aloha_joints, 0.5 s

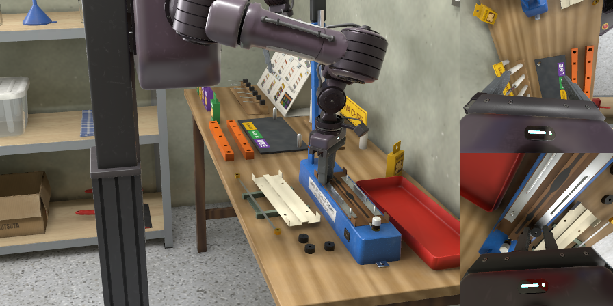R joints 76 22 -104 96 -72 -15 29, 403 -51 83, -1 0 -100, -71 -70 0, 27. L joints 134 79 -131 127 -74 4 -150, 412 304 281, 19 -11 -98, -94 27 -22, 110. Torso joints 789. Base. Camera -105 -1372 726, 18 91 -38, 98 -20 -1
[2.337, 1.371, -2.293, 2.208, -1.298, 0.065, -2.614, 1.00, 1.330, 0.384, -1.823, 1.682, -1.248, -0.253, 0.505, 0.25, 0.789, 0.000, 0.000, 0.000]

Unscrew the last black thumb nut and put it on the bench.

[2.337, 1.371, -2.292, 2.208, -1.299, 0.066, -2.613, 1.00, 1.303, 0.392, -1.790, 1.684, -1.267, -0.282, 1.631, 0.00, 0.789, 0.000, 0.000, 0.000]
